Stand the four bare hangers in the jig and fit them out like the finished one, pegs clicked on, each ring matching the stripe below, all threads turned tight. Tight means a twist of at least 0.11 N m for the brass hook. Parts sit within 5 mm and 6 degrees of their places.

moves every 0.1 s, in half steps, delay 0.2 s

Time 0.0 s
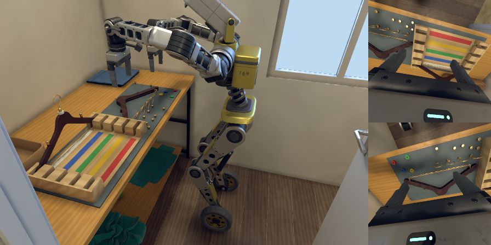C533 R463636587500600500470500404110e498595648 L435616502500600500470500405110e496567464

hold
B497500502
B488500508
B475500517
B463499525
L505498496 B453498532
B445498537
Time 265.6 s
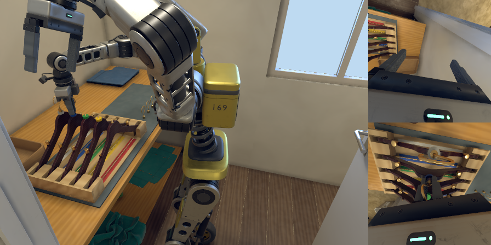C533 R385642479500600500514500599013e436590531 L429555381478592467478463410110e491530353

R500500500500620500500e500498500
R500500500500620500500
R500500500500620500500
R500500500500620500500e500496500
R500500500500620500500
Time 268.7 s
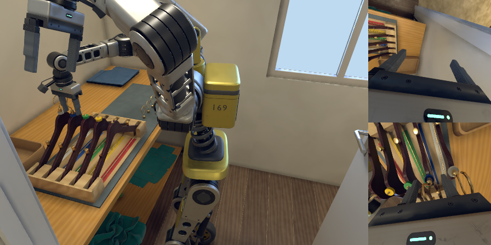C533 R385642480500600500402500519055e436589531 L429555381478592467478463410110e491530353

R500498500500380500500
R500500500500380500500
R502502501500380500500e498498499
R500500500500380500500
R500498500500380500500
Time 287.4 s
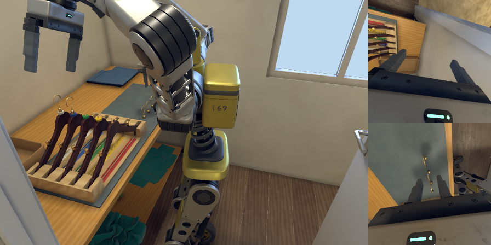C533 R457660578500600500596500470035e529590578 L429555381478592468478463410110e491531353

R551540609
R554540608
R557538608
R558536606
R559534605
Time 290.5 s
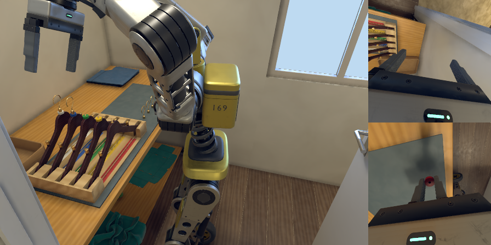C533 R474683614500600501598500479023e526590578 L429555381478592467478463410110e491531353

R444454388497462500500
R447454387497464500500
R449454389498464499500
R451452388500462500500
R454450388499462502500
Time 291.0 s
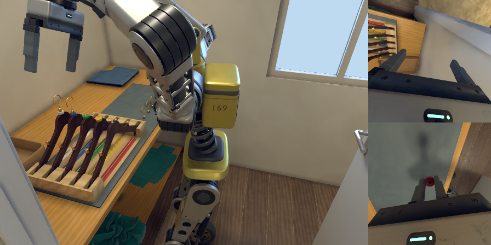C533 R459670584500600500599500512023e525589579 L429555381478592467478463410110e491531353

R456450389497464500500
R457450388498464499500
R460450387498464499500
R464450385500462500500
R464450385500462500500
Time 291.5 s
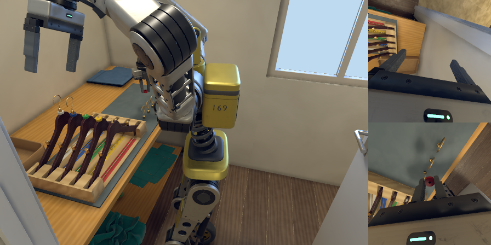C533 R447656554500600500589500545023e511592581 L429555381478592467478463410110e491531353

R465450384498464499500e390500487 Le500500500
R468452383498464499500
R471454383500464500500
R473458380500464500500
R474460378497464500500
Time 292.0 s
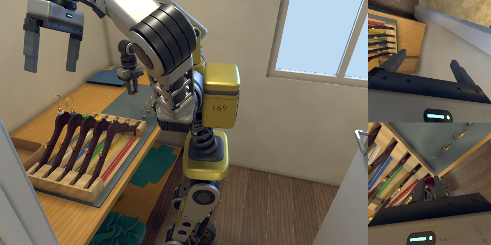C533 R437643523500600501568499573023e480592576 L429555381478592467478463410110e491531353

R475464376497464500500e388476423
R479468374500464500500
R482474374500466500500
R485484374497474500500
R488496383497484500500
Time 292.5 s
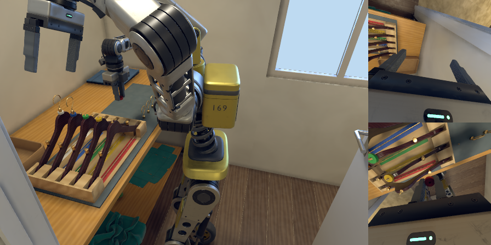C533 R430632486500600501537499593023e449587554 L429555381478592467478463410110e491531353

R494514415499492502500
R498530453
R499524482
hold
hold
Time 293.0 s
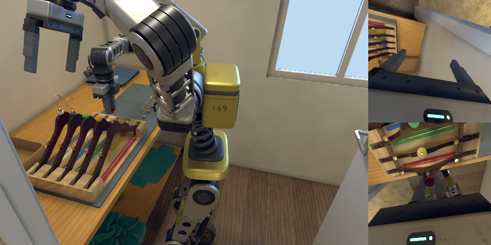C533 R428635466500600500529500596023e439588537 L429555381478592467478463410110e491531353

hold
R499514502
R496528502
R497528500
R498522499
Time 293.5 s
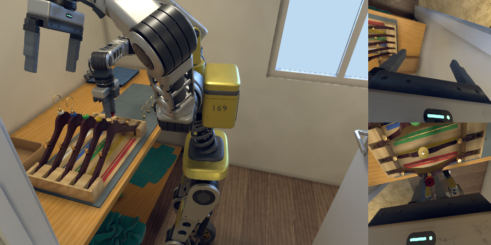C533 R428639466500600500530500596023e439590537 L429555381478592467478463410110e491531353

R500524500
R502526501e500504500
R500516500e502498501
hold
R500500500
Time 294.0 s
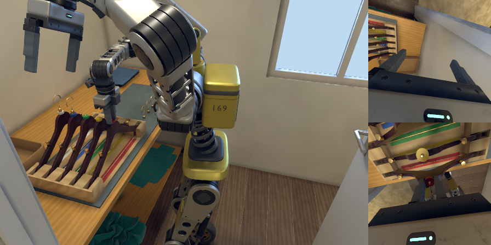C533 R428644466500600500530500596023e439592538 L429555381478592467478463410110e491531353

hold
R500500500500500500513
hold
hold
hold
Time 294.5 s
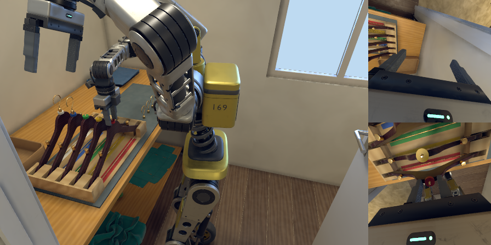C533 R428644466500600500530500596036e439592538 L429555381478592467478463410110e491530353

R500496500
R500478500
R500460507500500500490
R502460541500504500500
R504474581500512500500
R508498609500530500500
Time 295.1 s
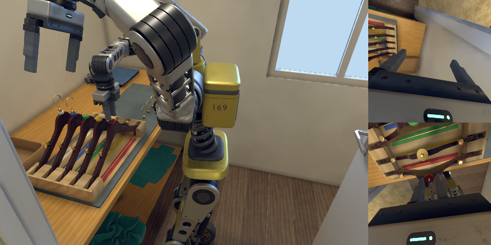C533 R428638470500600500531500595026e440589541 L429555381478592468478463410110e491530353

R512522617501546498500
R513540615501554498500
R516548612500556500500
R519552612500556500500
R521554611501558498500
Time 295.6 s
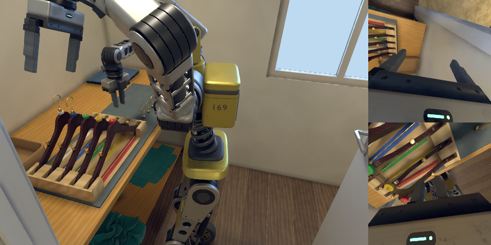C533 R431644500500600500566500575026e461593566 L429555381478592468478463410110e491530353

R523556610501558498500
R525556609502556501500
R528554609502556501500
R532552607500554500500
R532550604500546500500
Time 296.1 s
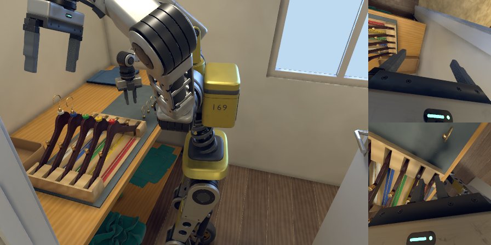C533 R438659530500600500595500530026e491596579 L429555381478592468478463410110e491530353

R531548596501536498500
R522548564501520498500
R513544532502508501500
R504526511
hold
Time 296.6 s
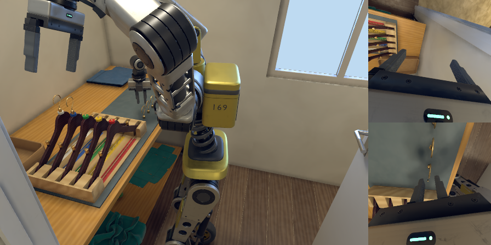C533 R445672550500600500600500503026e506594581 L429555381478592468478463410110e491530353

R500500500
hold
R500504500
R499524502500498500500
R499550502500496500500
R497570500
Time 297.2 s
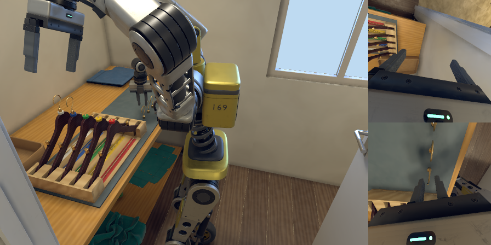C533 R445675551500600500600500503026e506595581 L429555381478592467478463410110e491530353

R500580500
R500568500
R500548500
R500524500500500500500
R500508500500500500474
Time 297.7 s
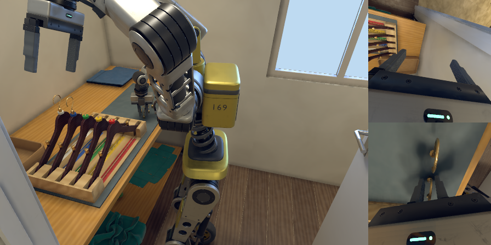C533 R445693551500600500600500505026e499600580 L429555381478592467478463410110e491530353

hold
hold
hold
R500496500
R500480500
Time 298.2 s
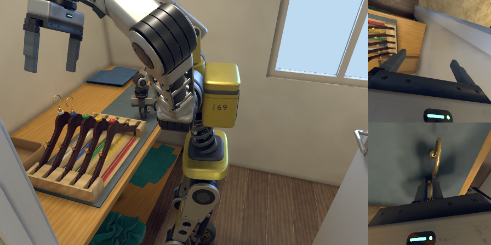C533 R445694551500600500600500505013e499601580 L429555381478592467478463410110e491530353

R495460494
R481446468500498500500e487488500
R464436438500496500500
R453430422500490500500
R451430416498484499500
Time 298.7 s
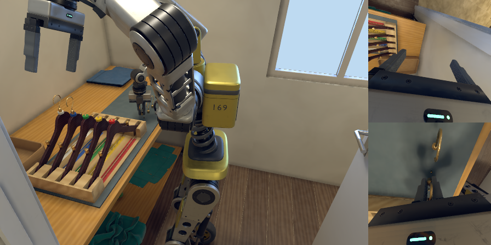C533 R440681542500600500600500507013e497599580 L429555381478592467478463410110e491531353

R449428414498480499500
R449424414500478500500
R451422416500478500500
R451422418500480500500e413482459
R451422418500480500500e413474452
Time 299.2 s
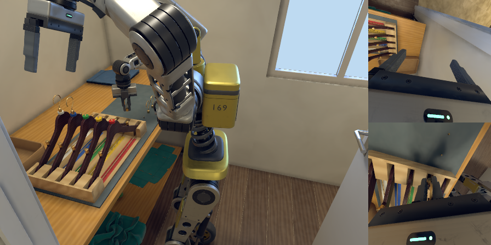C533 R426660519500600500597500526013e476599574 L429555381478592467478463410110e491531353

R451422418500480500500e419472449
R450424417500480500500e420472440
R449426414500480500500e423468432 Le500504500
R448428413500478500500
R447436410500480500500
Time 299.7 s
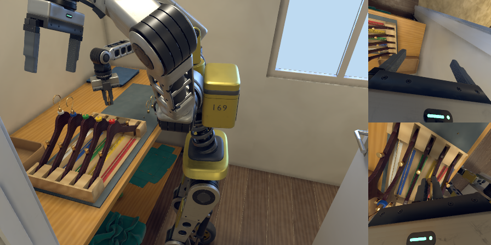C533 R414641499500600500591500542013e453591559 L429555381478592467478463410110e491531353

R445452406499484502500
R449472411499488502500
R464502438499492502500
R480526467
R490524490
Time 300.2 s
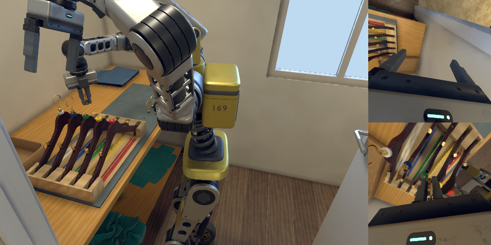C533 R400632476500600500584499554013e438586537 L429555381478592467478463410110e491531353

hold
R499502502
R502502501
R502502501
R500512503
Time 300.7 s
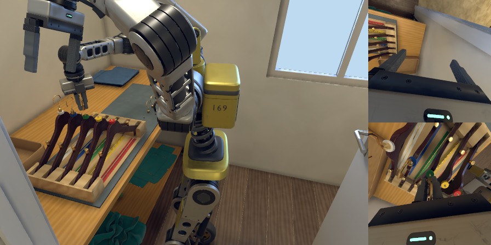C533 R399634475500600500584500554013e438588535 L429555381478592467478463410110e491531353

R500522503
R502526501e500508503
R500524500e502504504
R500522500
R500518500
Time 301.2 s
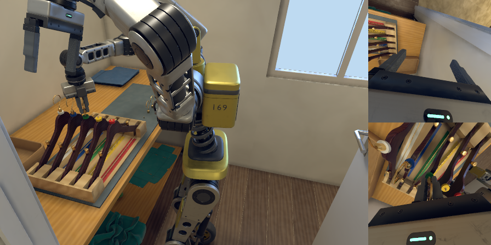C533 R399639475500600500584500554013e438589536 L429555381478592467478463410110e491530353

R500510500
hold
hold
R499506502500550500500
R500506500500598500500
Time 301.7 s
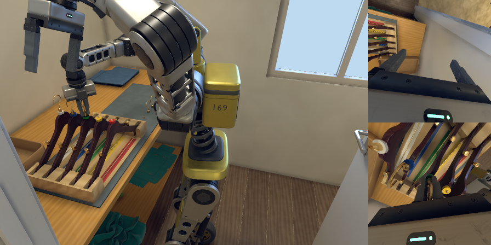C533 R399641475500600500586500551013e438590536 L429555381478592467478463410110e491531353

R500506500500616500500e500502500
R500506500500618500500
R500506500500620500500
R500506500500620500500e501500498
R500506500500618500500
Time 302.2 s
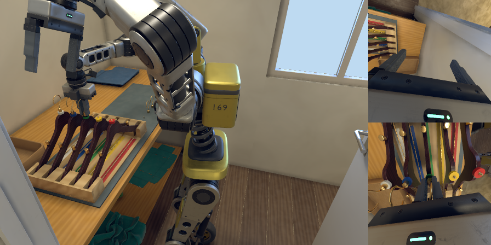C533 R399641475500600500591500458013e438591536 L429555381478592467478463410110e491530353

R499506502500618500500
R499506502500620500500e500498500
R500506500500620500500
R500506500500620500500
R499506502500618500500
